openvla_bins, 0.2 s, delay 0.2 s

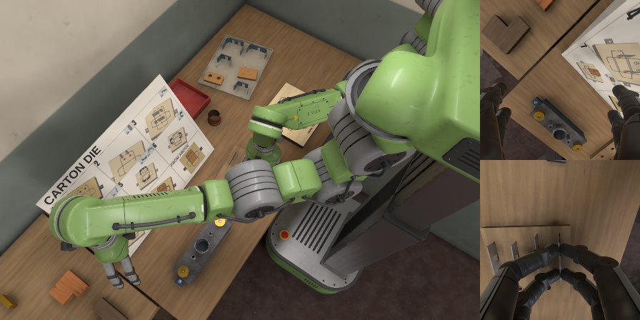R 63 23 1028, 0 43 90, 89 41 -20, 0, tips 18 -7 146, 18 6 147, -18 7 147, -18 -6 147. L -262 207 805, 1 43 90, -18 -89 42, 126, tips 18 74 147, 18 -74 147, -18 -74 147, -18 74 147. Base. Camera 979, 0 -43 -90

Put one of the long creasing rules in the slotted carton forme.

140 99 131 131 127 132 1 128 128 128 128 128 128 128 128 128 128 128 128 128 128 128 128 128 128 255 128 128 128 128 128 128 128 128 128 128 128 128 128 128 128
